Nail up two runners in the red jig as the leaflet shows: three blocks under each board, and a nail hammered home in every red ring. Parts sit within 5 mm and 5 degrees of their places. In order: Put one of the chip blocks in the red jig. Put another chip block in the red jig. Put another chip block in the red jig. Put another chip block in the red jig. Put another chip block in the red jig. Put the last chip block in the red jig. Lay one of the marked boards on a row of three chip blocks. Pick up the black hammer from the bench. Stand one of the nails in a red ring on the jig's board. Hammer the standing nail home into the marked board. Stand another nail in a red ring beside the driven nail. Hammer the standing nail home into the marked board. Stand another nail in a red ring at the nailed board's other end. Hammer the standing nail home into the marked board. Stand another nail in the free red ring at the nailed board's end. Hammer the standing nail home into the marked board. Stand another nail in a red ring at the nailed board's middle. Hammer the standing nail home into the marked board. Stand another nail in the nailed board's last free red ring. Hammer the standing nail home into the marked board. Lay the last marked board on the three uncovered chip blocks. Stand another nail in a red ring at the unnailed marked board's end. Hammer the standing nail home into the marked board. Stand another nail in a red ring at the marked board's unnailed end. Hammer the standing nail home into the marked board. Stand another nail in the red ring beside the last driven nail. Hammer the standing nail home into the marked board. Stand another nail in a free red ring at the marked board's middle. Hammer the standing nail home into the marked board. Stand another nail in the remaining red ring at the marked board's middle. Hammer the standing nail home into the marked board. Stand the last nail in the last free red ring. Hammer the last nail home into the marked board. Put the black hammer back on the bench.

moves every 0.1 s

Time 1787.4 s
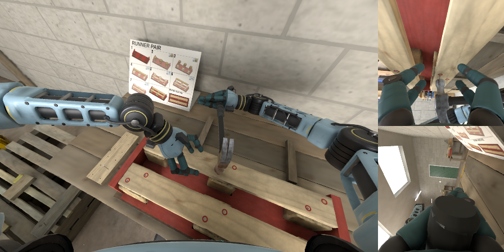C551 R514590364401494513495599510000t518524626i519535641m481511640r481489640e600567288 L503597297556582488521500598060t519538631i519462631m481462631r481538631e399538285 E500550

R501485494497500500500i500441484m500501500e502495501
R493579506523502495500i500453490m500494499e470542512
R491597511528502495500i500451489m500496499e464549515
R496545504509502497500t501532463i500448488m500498500e486521505
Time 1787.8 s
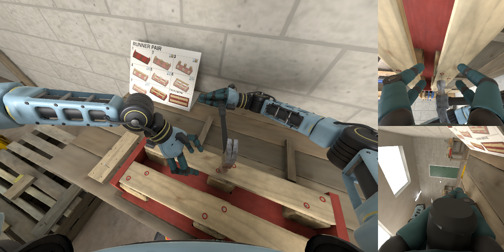C551 R515587365401494513495599510000t518524626i519535641m481513640r481490640e597571292 L503597298556582488521499598060t519538631i519462631m481462631r481538631e399538287 E500550

R504481492484501497500i500445486m500498499e515481496
R509455485472500497500i500442484e527465490
R508461487478500498500i500441483e519471494
R504482494488500499500t500532463i500441483m500498500e507488498
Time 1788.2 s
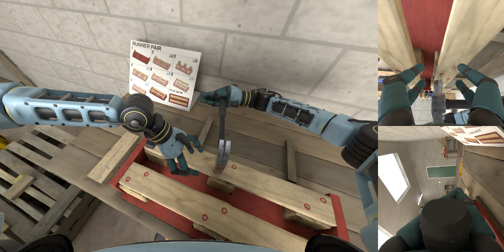C551 R517583362401499514498600493000t519524626i519534641m481516640r481490640e604563288 L503597297556582488521500598060t519538631i519462631m481462631r481538631e399538287 E500550

Ri500441482m500491499e500495501
R499499500
Ri500441482
Rm500491499
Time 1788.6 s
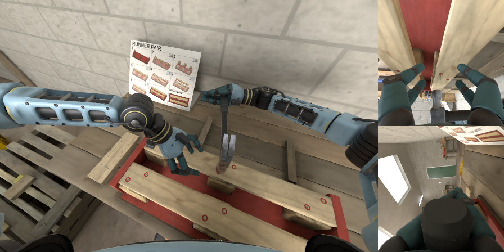C551 R517583362401500514498600492000t519524627i519533641m481517641r481490640e604562287 L503597297556582488521500598060t519538631i519462631m481462631r481538631e399538286 E500550

R500480497492499501500m500490498
R501438496485499507500e508477497
R499439498490499509500m500488498e505483499
R493520507515501503500t499532463e483523510
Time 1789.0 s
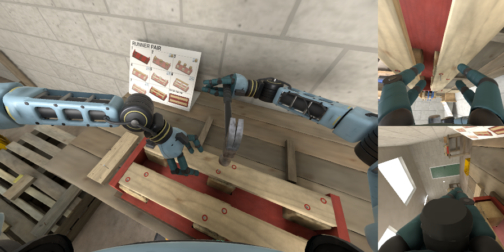C551 R517568361401494513492599486000t519524627i519533641m481515640r481490640e606558286 L503597297556582488521500598060t519538631i519462631m481462631r481538631e399538286 E500550

R489597512534503496500m500489498e461556518
R491600510530503495500m500490498e463553515
R497527502506502499500e491513504
R506422490473499503500m500499500e527458492
